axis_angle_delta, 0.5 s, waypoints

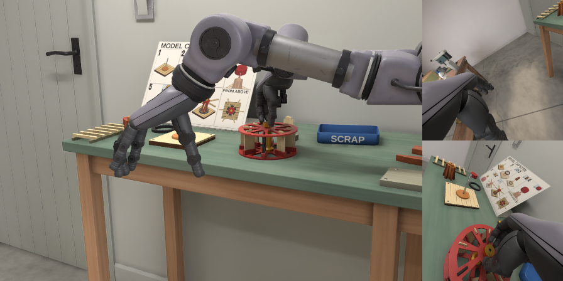R 519 -317 906, 0 1 -100, 51 -86 -1, 30, tips 15 24 124, 23 70 125, 5 69 125, -11 40 66, -27 37 59. L 589 235 947, 0 0 -100, -100 0 0, 96, tips 15 12 123, 26 -105 124, 5 -106 125, -16 -106 122, -40 -102 103. Base. Camera 297 950 1190, 27 -93 -25, -96 -28 -3

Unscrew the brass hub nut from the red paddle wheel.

right position: 0.2 -0.1 0.0; rotation: 0.00 0.01 -1.00 62.6; gripper: 3.0; thumb: 0.0 0.1 0.0; index: 0.0 0.0 0.0; middle: 0.0 -0.2 0.0; ring: 0.0 0.0 0.0; little: 0.0 0.0 0.0
left position: 0.0 0.0 0.0; thumb: 0.0 0.0 0.0
base: 0.0 0.0 0.0
